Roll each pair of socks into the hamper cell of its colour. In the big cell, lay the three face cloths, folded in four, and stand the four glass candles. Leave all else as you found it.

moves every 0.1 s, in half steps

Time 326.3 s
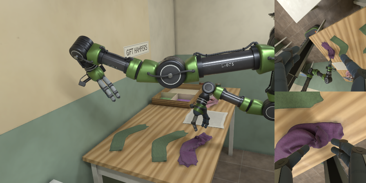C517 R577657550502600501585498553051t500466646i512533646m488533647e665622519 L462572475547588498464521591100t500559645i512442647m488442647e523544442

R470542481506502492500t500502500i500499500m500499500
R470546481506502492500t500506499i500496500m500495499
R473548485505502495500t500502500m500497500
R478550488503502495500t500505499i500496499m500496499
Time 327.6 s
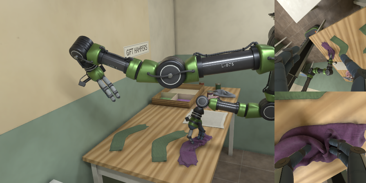C517 R571676547508600504585491551043t500469645i512529646m488529646e661622520 L462572475547588498464521591100t500559645i512442647m488442647e523544442

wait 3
R504500501501500502500t500491500i500509500m500510500
R507500502t500483500i500517500m500522500
R509500504499500502500t500476500i500524500m500533499
R510498506499500502500t500477500i500522500m500534497
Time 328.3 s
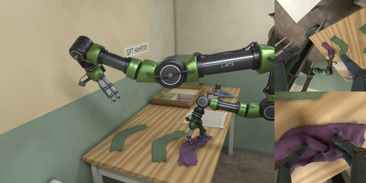C517 R571676547507600504585492551074t500455646i512544647m488548647e662622520 L462572475547588498464521591100t500559645i512442647m488442647e523544442

R510498506499500502500t500481499m500526496
R510500506499500502500t500487499m500507499
R510500506499500502500t500492499m500493502
R510500506499500502500t500503501i500498500m500492503
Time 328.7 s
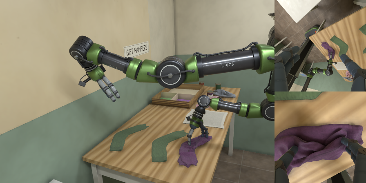C517 R573676548506600503586494551110t500435645i512558647m488567645e663622519 L462572475547588498464521591100t500559645i512442647m488442647e523544442

R510498506499500502500t500513502i500493501m500490503
R509500504t500520502i500489501m500489503
R509500504499500502500t500519501i500488501m500488502
R510500506t500511500i500492500
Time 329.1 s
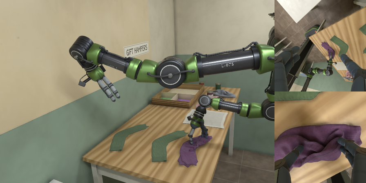C517 R574676549504600502586495552082t500453647i512548648m488555649e665622519 L462572475547588498464521591100t500559645i512442647m488442647e523544442

R510500506t500504499i500495499m500495499
R510500506t500502498i500496499m500496498
R510500506i500497499m500497498
R510498506499500502500i500497500m500497499
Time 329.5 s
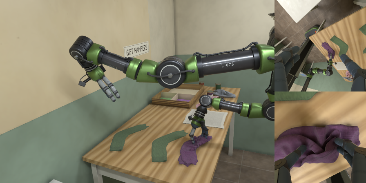C517 R575676550504600502586496551070t500458645i512542647m488548647e665622518 L462572475547588498464521591100t500559645i512442647m488442647e523544442

R510498506t500502500i500496500m500497500
R510498506
R509500504m500498500
R509500504
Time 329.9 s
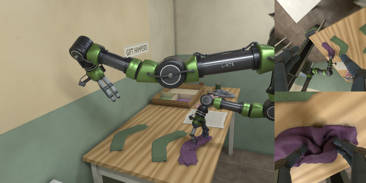C517 R576676551503600501586497552066t500459645i512539647m488545647e666622518 L462572475547588498464521591100t500559645i512442647m488442647e523544442

Ri500499500
Rm500499500
hold
hold
R502486501
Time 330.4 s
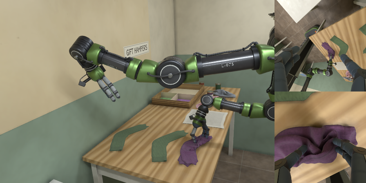C517 R577676551503600501586497552065t500460645i512538647m488545647e667622518 L462572475547588498464521591100t500559645i512442647m488442647e523544442

R502472499501500502500i500501500m500498500
R502454499499500502500t500499500i500502500m500496500
R500438500
R500428500497500503500i500502500
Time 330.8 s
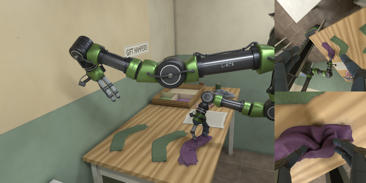C517 R577670551502600501586498552064t500459645i512539647m488542647e667622518 L462572475547588498464521591100t500559645i512442647m488442647e523544442

R500426500
R500434500499500502500
R500446500
R500466500
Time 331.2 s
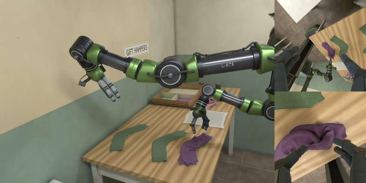C517 R576659551501600500586499552065t500459645i512540647m488541647e665622519 L462572475547588498464521591100t500559645i512442647m488442647e523544442

R502482499
hold
hold
hold
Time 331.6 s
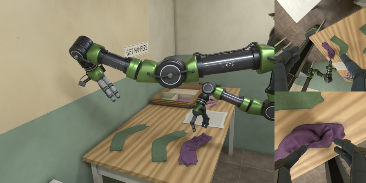C517 R576657551501600500586499552065t500459645i512540647m488541647e665622519 L462572475547588498464521591100t500559645i512442647m488442647e523544442

R492498486499494502500t500504500i500496500m500496500
R481498468499488502500t500505500i500495500m500495500
R465496443499478502500t500505500i500495500m500495500
R452496424499472502500t500504500i500495500m500495500
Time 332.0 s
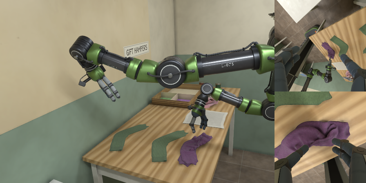C517 R573657545500600500582500558055t500464645i512536647m488536647e664622519 L462572475547588498464521591100t500559645i512442647m488442647e523544442

R444494412497466503500t500505499m500496499
R441496407497464503500t500502500
R442498404497462503500t500505499i500496499m500496499
R444500404497462503500t500499501i500499500m500500501
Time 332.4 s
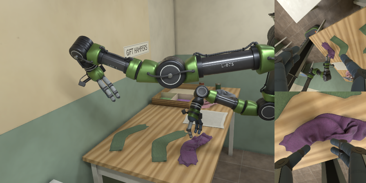C517 R563657531499600499569502573047t500468645i512532646m488532646e658622521 L461572475547588498464521591100t500559645i512442647m488442647e523544442

R448504402499462502500m500500501
R455510405500460500500i500501500m500501500
R459516406500460500500i500501500
R464522408502460499500
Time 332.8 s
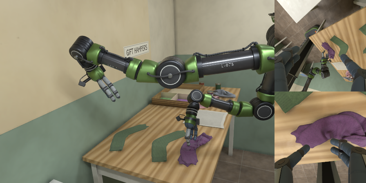C517 R555659515499600499551502586050t500466646i512533646m488533646e650620520 L461572475547588498464521591100t500559645i512442647m488442647e523544442

R466524408502460499500
R467524412502462499500
R473520425502466499500
R479516439500474500500
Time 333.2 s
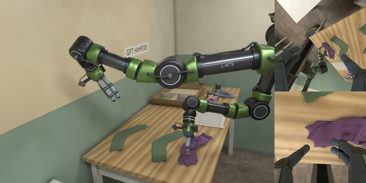C517 R549662502500600500533500595050t500466646i512533646m488533646e642619518 L461572475547588498464521591100t500559645i512442647m488442647e523544442

R487510462500482500500
hold
hold
hold
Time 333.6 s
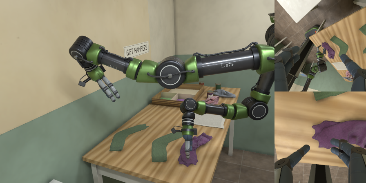C517 R548664498500600500527500596050t500466646i512533646m488533646e639618517 L461572475547588498464521591100t500559645i512442647m488442647e523544442

hold
R500506500500502500500
R498516499502502499500
R493530498504504499500
R491542496506506498500
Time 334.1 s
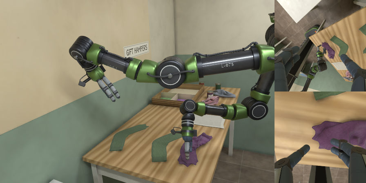C517 R547666498501600501528499596050t500466646i512533646m488533646e638617517 L461572475547588498464521591100t500559645i512442647m488442647e523544442

R489550497508506498500
R489550497508506500500
R491544498506506500500
R493534498506504500500
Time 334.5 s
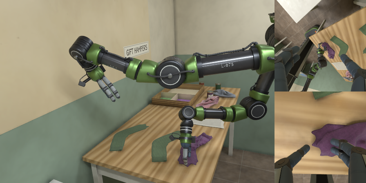C517 R545674498502600505531495595050t500466646i512533646m488533646e636617516 L461572475547588498464521591100t500559645i512442647m488442647e523544442

R496520499
hold
hold
hold
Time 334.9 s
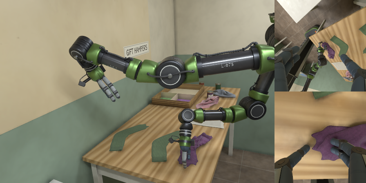C517 R544676498502600507532493594050t500466646i512533646m488533646e635616516 L461572475547588498464521591100t500559645i512442647m488442647e523544442

hold
R505500503t500505500i500495500m500495500
R505500505
R504500507t500506500i500495500
R505498509502500499500t500506500i500495500m500495500
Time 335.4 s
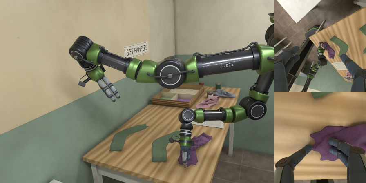C517 R544677498502600507532493594040t500471646i512528647m488528646e636617516 L461572475547588498464521591100t500559645i512442647m488442647e523544442

R505498509t500506500i500495500m500495500
R505498509504500499500t500506500i500495500
R504498507t500506500i500495500m500496500
R504498507504500499500t500506500i500495500m500496500
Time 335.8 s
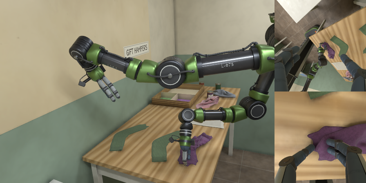C517 R545677500503600508532491594027t500479646i512522647m488523646e636617516 L461572475547588498464521591100t500559645i512442647m488442647e523544442

R504498507t500506500i500495500m500496500
R506498507504500499500t500506500i500495500m500496500
R506498507504500499500t500506499i500495500m500496500
R506500507506500498500t500506499i500495500m500496500
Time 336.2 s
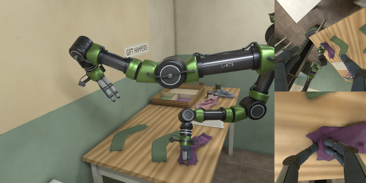C517 R545676501503599511532489594015t500486645i512517647m488519646e636617516 L461572475547588498464521591100t500559645i512442647m488442647e523544442

R504500507506500498500t500506500i500495500m500496500
R504500507508500498500i500495500m500496500
R504498507508500498500t500504500i500495500m500496500
R504498507510500497500t500505500i500495500m500496500
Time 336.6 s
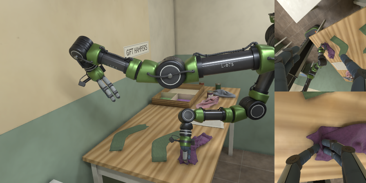C517 R546677502505599515532485594005t500491646i512512647m488514646e635616515 L461572475547588498464521591100t500559645i512442647m488442647e523544442

Rt500505500i500495500m500496500
Rt500505500i500494500m500496500
R503500503t500506499i500494499m500495500
Ri500493499m500495500
Rt500502499i500494499m500494500
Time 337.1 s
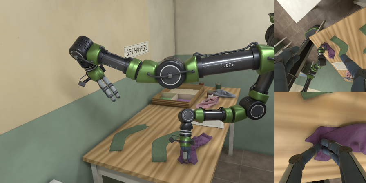C517 R546676502506598517532482593000t500493647i512509649m488511648e635616515 L461572475547588498464521591100t500559645i512442647m488442647e523544442

Ri500496498m500493499
Ri500497498m500492499
Rm500492498
Rm500491499
Rt500509496i500492497m500492496
Rt500518490i500485493m500485492
Rt500526484i500478489m500479488
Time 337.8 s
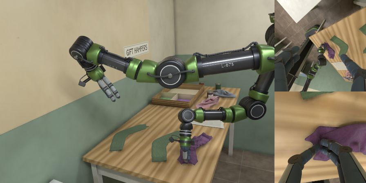C517 R546676502506598517532482593000t500493646i512509648m488507648e635616515 L461572475547588498464521591100t500559645i512442647m488442647e523544442

Rt500527484i500478489m500478488
hold
hold
R502496501494500502500
R503492503488500503500
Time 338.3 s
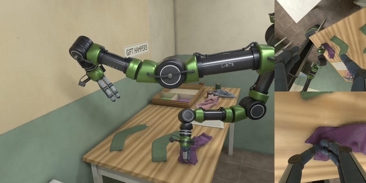C517 R546676502505599516532484593000t500494646i512508647m488507648e635616515 L461572475547588498464521591100t500559645i512442647m488442647e523544442

R504486507481500505500
R507480509474500509500
R507478509470500511500
R505476509468500511500
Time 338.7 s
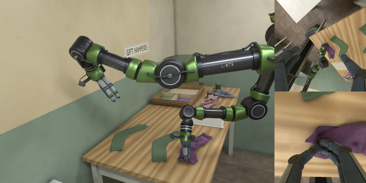C517 R546674503501600502532498595000t500494646i512508647m488507648e638617517 L461572475547588498464521591100t500559645i512442647m488442647e523544442

R505476511468500511500
R505476511468500511500
R505480509472500510500
R504484507477500506500
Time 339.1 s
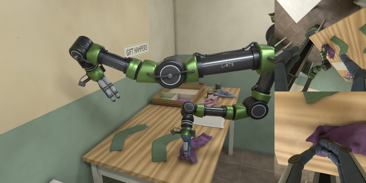C517 R547670504495599485532516594000t500494646i512507647m488507648e641618520 L461572475547588498464521591100t500559645i512442647m488442647e523544442

R504490505485500504500
Rt500525485
hold
hold
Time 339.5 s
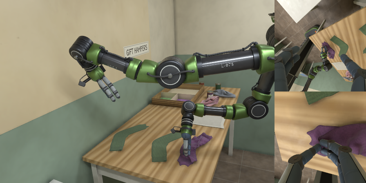C517 R547670505494598480531521593000t500494646i512507647m488507647e642619521 L461572475547588498464521591100t500559645i512442647m488442647e523544442

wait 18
R498500499502504499500
R491502496504506499500
R482506495506512498500
R478508494506514498500
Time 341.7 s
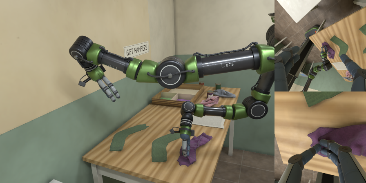C517 R545670504494598482535519592000t500494646i512507647m488507647e641618520 L461572475547588498464521591100t500559645i512442647m488442647e523544442

R473512493508518498500
R471512492508518498500
R473514493512516497500
R475518492513514496500
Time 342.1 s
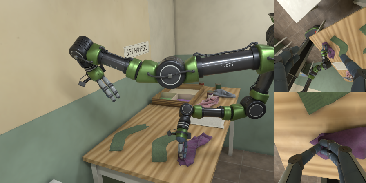C517 R540673503494599488544513589000t500494646i512507647m488506647e638617520 L461572475547588498464521591100t500559645i512442647m488442647e523544442

R482520495513510494500
R488518495511508495500
hold
hold
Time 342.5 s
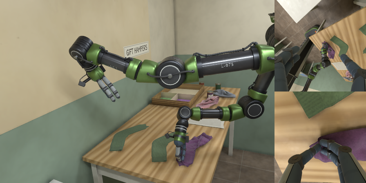C517 R538675502497600494548507588000t500494646i512507647m488506647e635616519 L461572475547588498464521591100t500559645i512442647m488442647e523544442

hold
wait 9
Ri500480490m500480489
Rt500513492i500490494m500490494
Rt500490499i500510499m500511499
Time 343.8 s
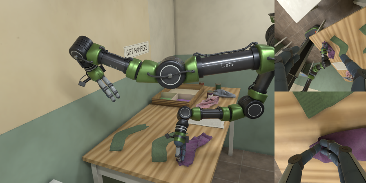C517 R538675502497600494548507587000t500494645i512507646m488507647e635616518 L461572475547588498464521591100t500559645i512442647m488442647e523544442

Rt500479500i500519500m500522500
Rt500472501i500523501m500522500
Ri500520500m500520500
Ri500511500m500510500
